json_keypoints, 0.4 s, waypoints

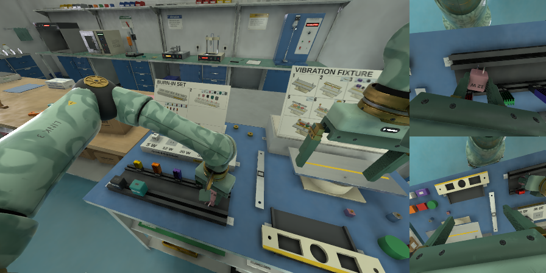R 413 -175 238, 0 0 -100, 0 100 0, 110. L 400 64 10, -9 3 -100, 31 95 0, 35. Base. Camera 176 24 454, 74 22 -63, 28 -96 0
{"right": {"points": [413.3, -175.4, 357.9, 413.1, -240.3, 237.9, 413.1, -110.3, 237.9]}, "left": {"points": [411.1, 61.0, 129.1, 408.8, 90.2, 9.5, 392.0, 37.9, 9.7]}, "base": [0.0, 0.0, 0.000]}

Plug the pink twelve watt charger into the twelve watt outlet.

{"right": {"points": [413.1, -175.0, 358.0, 413.0, -240.0, 238.0, 413.0, -110.0, 238.0]}, "left": {"points": [385.6, 93.6, 147.9, 382.8, 104.4, 28.0, 372.1, 87.0, 28.5]}, "base": [-0.1, 0.0, 0.000]}
